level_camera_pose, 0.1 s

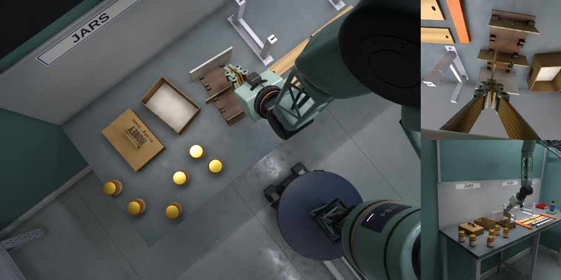R 73 964 328, -36 72 59, -85 1 -53, 1. Camera 1104, 0 99 10, 100 0 0
R518741332464572559415501447001

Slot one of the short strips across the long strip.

R518744332463573558415500447000
